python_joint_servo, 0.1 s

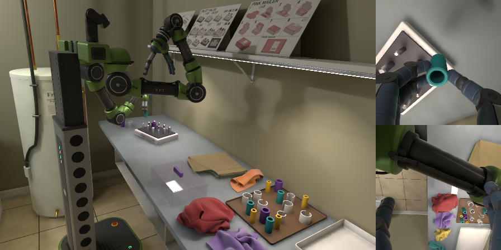R joints 29 79 128 20 115 -14, 233 -343 1449, 0 0 -100, 100 0 0, 126, tips 0 -75 146, 12 74 147, -12 74 147. L joints 17 22 112 -20 -97 -158, 560 402 1036, 0 0 -100, 67 74 0, 22, tips 0 20 145, 12 -19 147, -12 -19 146. Torso joints 644. Base. Camera -396 -1380 1590, 59 74 -32, 79 -61 5
right.servo_j([0.506, 1.380, 2.240, 0.352, 2.004, -0.247])
right.gripper.move(0.126)
right.move_thumb(0.000, -0.075, 0.146)
right.move_index(0.012, 0.074, 0.147)
right.move_middle(-0.012, 0.074, 0.147)
left.servo_j([0.291, 0.380, 1.953, -0.344, -1.698, -2.753])
left.gripper.move(0.022)
left.move_thumb(0.000, 0.020, 0.145)
left.move_index(0.012, -0.019, 0.147)
left.move_middle(-0.012, -0.019, 0.146)
torso.move(0.644)
base.move(0.000, 0.000, 0.000)

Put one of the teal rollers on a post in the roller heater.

left.servo_j([0.184, 0.340, 2.010, -0.368, -1.734, -2.728])
left.gripper.move(0.007)
left.move_thumb(0.000, 0.010, 0.142)
left.move_index(0.012, -0.010, 0.144)
left.move_middle(-0.012, -0.011, 0.144)
